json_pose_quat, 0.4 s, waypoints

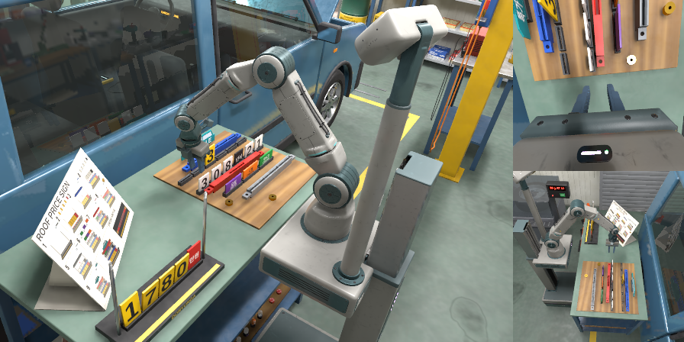R 558 22 1001, -1 -24 -97, -100 2 0, 32. Base. Camera -256 1067 1905, 40 -72 -56, -84 -53 9
{"arm": {"position": [0.558, 0.022, 1.001], "rotation": [0.087, 0.695, -0.709, 0.084], "gripper": 0.032}, "base": [0.000, 0.000, 0.000]}

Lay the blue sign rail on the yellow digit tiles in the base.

{"arm": {"position": [0.626, -0.117, 0.996], "rotation": [0.036, 0.699, -0.714, 0.035]}}
